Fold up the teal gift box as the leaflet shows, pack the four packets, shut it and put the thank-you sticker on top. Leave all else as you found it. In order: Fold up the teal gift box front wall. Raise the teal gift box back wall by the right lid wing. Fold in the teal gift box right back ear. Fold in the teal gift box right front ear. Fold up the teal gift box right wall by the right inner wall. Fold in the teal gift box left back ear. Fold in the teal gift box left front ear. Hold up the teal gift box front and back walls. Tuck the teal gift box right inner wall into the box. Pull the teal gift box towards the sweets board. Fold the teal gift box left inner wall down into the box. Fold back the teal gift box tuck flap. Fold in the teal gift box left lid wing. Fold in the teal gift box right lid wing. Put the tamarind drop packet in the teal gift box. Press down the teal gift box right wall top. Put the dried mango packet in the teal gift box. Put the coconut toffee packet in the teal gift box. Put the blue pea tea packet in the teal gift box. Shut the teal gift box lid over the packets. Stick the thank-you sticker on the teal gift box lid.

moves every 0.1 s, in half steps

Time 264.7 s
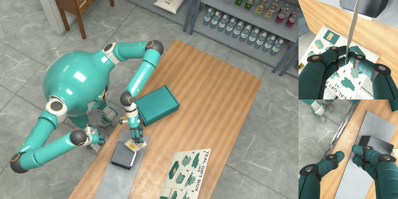C564 R445846361524594523596474507014t500484645i512515647m488515647e365819326 L499841361528572437529556577000t500506644i512494646m488494646e515789464

L495504522482454482500e481504462
L497506523479456483500e479506456
L496508521475458483500e479510453
L496508521473460482500e469506451
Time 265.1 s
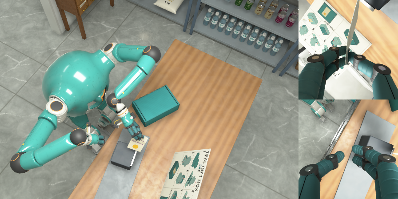C564 R445846361524594523596474507014t500484645i512515647m488515647e365819326 L499842367560555442510567574000t500506644i512494646m488494646e511790455

L497508523471464481500
L498506521470468480500
L498506513479480487500
L500502504494492495500
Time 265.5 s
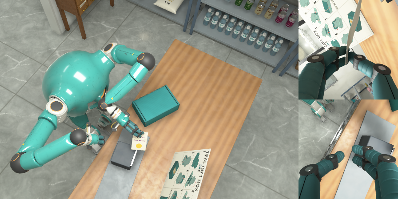C564 R445846361524594523596474507014t500484645i512515647m488515647e365819326 L498843371578536449504579561000t500506644i512494646m488494646e504791447

hold
hold
B500500501
B499499507
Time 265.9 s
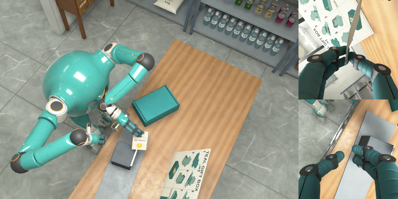C564 R445846361524594523596474507014t500484645i512515647m488515647e365819326 L499843371579535450504579561000t500506644i512494646m488494646e504791446

B497497519
B494495533
B492493546
B491491556
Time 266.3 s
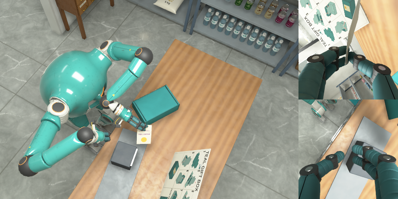C564 R452846366521594526595474518014t500484645i512515647m488515647e375819322 L504843382584535459497579561000t500506644i512494646m488494646e502791455

B490490565
B488489571
B488488574
B488488574
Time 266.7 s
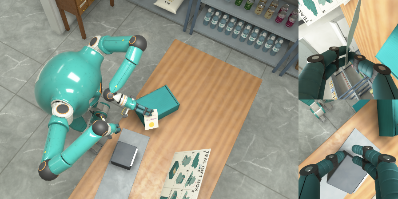C564 R463846375515594529590474535014t500484645i512515647m488515647e397819318 L511843401590535475486579560000t500506644i512494646m488494646e494791474

B489489572
B490490566
B491491558
B492492549
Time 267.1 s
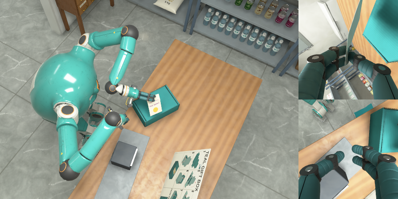C564 R474846389509594532580474554014t500484645i512515647m488515647e420819318 L515843425593536495473579555000t500506644i512494646m488494646e483791491

B494494537
B496496524
B498499510
hold
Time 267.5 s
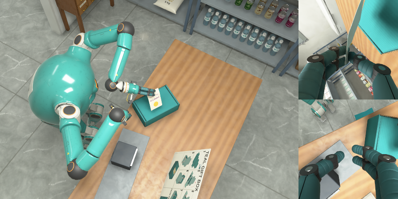C564 R476846393507594533576474559014t500484645i512515647m488515647e429819319 L515843431593536501469579553000t500506644i512494646m488494646e477791496

L500500500
hold
hold
hold
hold
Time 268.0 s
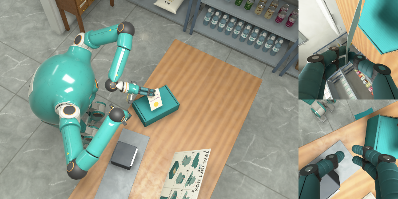C564 R476846393507594533576474559014t500484645i512515647m488515647e428819319 L515843431593536501469579553000t500506644i512494646m488494646e477791496

R547502505 L502518501491500496500
R591506510497498501500 L504536502484500492500
R612508514 L507544504480500490500
R612506514 L504540504481500488500
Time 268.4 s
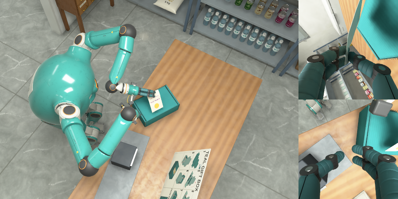C564 R492847394505595532576476560014t500484645i512515647m488515647e443822324 L515849431595531498473585545000t500506644i512494646m488494646e480795495

R608506512498500499500e580510547 L498534504487500491500
R606506513496500500500e576502554 L496530503491500496500i500517492
R598506518 L498526504
R582510528496498498500 L499524506502500501500
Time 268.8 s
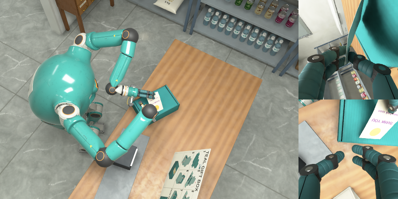C564 R514848398504595530576477561014t500484645i512515647m488515647e460824336 L515855432596526496477589539000t500506644i512494647m488494646e483800493

R551514541494498499500 L496522507507500504500e500502496
R520512553493500501500 L494520508511500505500
R505514556495500502500 L494518508513500506500
R504516555496498500500 L496518509512500508500
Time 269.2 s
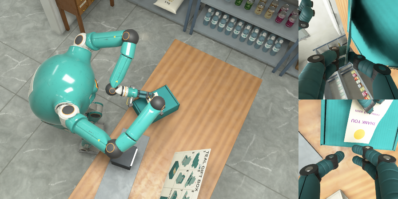C564 R521851407503596526576481562014t500484645i512515647m488515647e469825346 L514859433596529497475586544000t500506644i512494647m488494646e483801492

R503518553495498502500 L497520510512500508500
R501520547492500503500 L495520511511500505500
R500524540492500503500 L493520510513500506500
R498526535491498504500 L495516506513500506500
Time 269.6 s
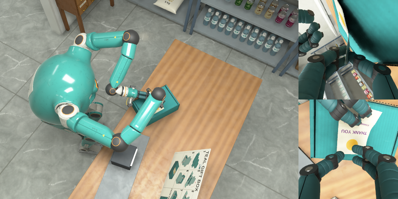C564 R521856419501598521576486564014t500484645i512515647m488515647e474825354 L513864436594535501470580552000t500506644i512494647m488494646e484802492

R498526530491498504500 L498510504
R499528529491498504500e516496530
R498528526491498504500e516500530
R497526523491498504500e513504527
